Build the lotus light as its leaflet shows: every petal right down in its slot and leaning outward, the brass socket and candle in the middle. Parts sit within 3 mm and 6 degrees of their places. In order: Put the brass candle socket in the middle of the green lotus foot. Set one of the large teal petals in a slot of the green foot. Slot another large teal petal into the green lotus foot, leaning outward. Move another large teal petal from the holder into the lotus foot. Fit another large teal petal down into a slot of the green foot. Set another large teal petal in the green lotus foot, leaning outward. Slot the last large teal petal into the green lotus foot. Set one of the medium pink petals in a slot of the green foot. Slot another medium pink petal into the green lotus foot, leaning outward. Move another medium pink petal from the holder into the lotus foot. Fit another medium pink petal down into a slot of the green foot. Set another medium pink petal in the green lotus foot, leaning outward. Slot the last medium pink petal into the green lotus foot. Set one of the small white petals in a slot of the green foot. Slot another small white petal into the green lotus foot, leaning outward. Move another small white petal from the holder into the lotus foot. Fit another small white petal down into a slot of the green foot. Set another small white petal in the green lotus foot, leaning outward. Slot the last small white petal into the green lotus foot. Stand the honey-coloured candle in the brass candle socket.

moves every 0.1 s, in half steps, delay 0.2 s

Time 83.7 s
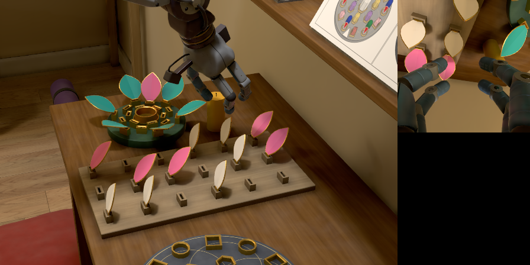C532 R515638506532590529439497579042t519471646i518529647m482529647r482471646e422549436

R560516453501534492500
R544520474501522494500
R527520488500510496500
R514516497
R506506499500502498500
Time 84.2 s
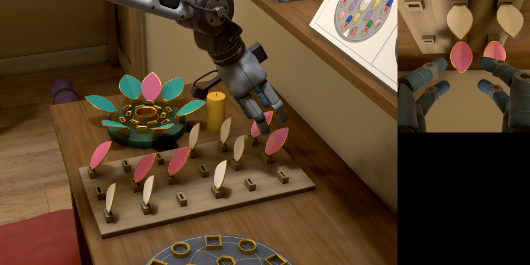C532 R532642494545587518465499594042t519471646i518529647m482529647r482471646e428552434

hold
R498500502
hold
R502504502
R506512503
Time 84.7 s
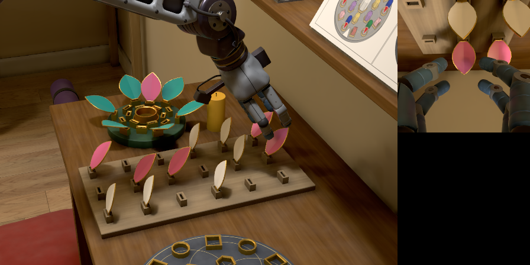C532 R533643493546587517466500594042t519471646i518529647m482529647r482471646e429554435

R512526505
R521540508498500500500
R521542508
R517532507
R510516503
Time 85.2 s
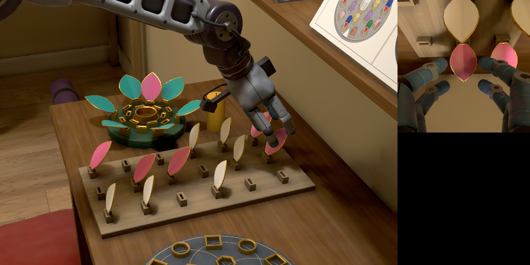C532 R536649495546587516466501594042t519471646i518529647m482529647r482471646e432557437

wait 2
R500500500
hold
Rt500503500i500497500m500496500r500503500
Rt500506500i500493500m500493500r500506500
Rt500509500i500490500m500490500r500509500
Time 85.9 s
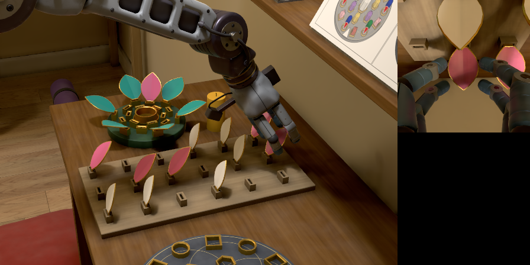C532 R538653495546587516466501594042t519471646i518529647m482529647r482471646e435560438

Rt500510500i500489500m500489500r500511500
Rt500510500i500501500m500494500r500510500
Rt500499500m500494499r500504500
Rt500501499i500499499m500499499
Rt500504498i500491498m500494498r500504498
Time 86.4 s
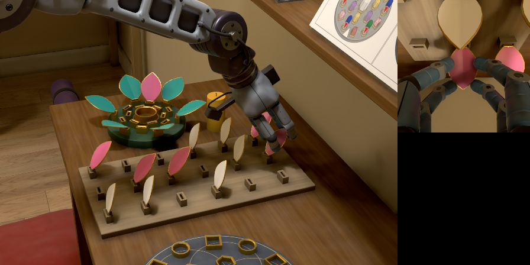C532 R538652495546587516466501594025t519481647i518522647m482517647r482483646e435560438

hold
hold
R500498500500500498500
R498492498501500494500i500491498m500495499r500504499
R494482499505500488500i500492498m500496499r500503499
R492474497507500483500i500493498m500497499
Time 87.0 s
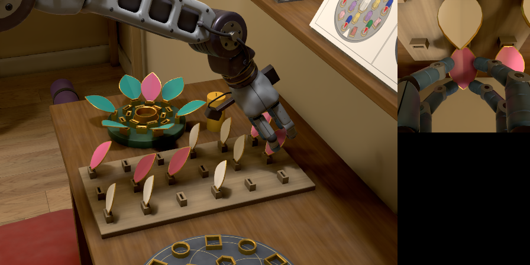C532 R537652495547587516466501594025t519480646i518521647m482514646r482484646e434560438

R486468505505500486500
R480464520503500492500
R467460541504498496500
R453460564
R437458582502498500500
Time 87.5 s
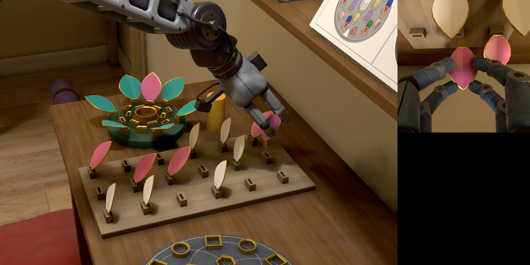C532 R534644498556581520466500594025t519480646i518521647m482514646r482484646e428554436

R421460587500496504500
R407466583497494506500
R396480577495494508500
R396500573495494508500
R398518571497496506500
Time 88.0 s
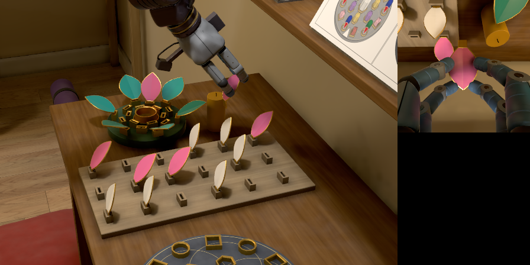C532 R514634519553582522462500593025t519480646i518521647m482514646r482484646e418550442

R411534564498496504500
R432542548
R458544530
R479536516
R493524507
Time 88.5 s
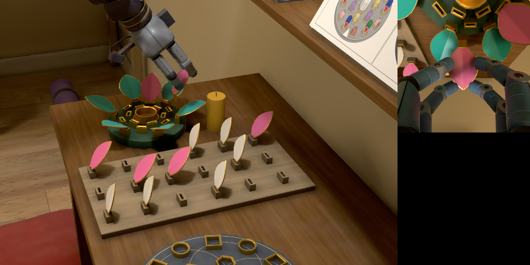C532 R491641534549584521459501591025t519480646i518521647m482514646r482484646e409549449

hold
hold
hold
hold
R500500500498498502500
R500500502498498504500
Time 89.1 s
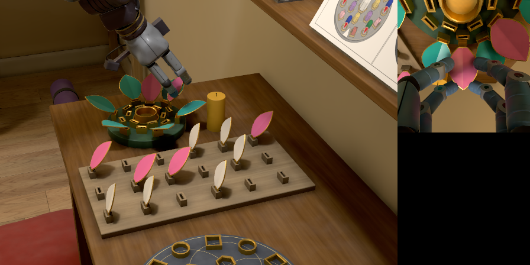C532 R489645535549584521459501591025t519480646i518521647m482514646r482484646e408551452

R502502502499498506500
R502502502499498506500
R502506500
R500510500
R498516500
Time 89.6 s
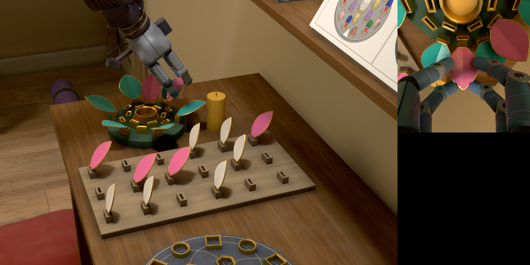C532 R489646536546587521458500591025t519480646i518521647m482514646r482484646e410552452

R498516500
R500516500
R502514500
hold
R500502500
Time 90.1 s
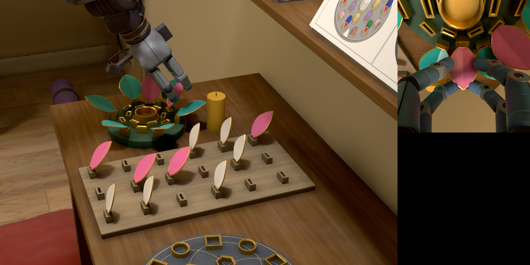C532 R489649535545587521458500591025t519480646i518521647m482514646r482484646e410553453

hold
hold
Rt499503499i500494498m500499499r500501499
Rt499498499i500500499m500505500r500495500
Rt499493500i500506500m500512501r500489501
Rt500491500i500508500m500514501r500488501
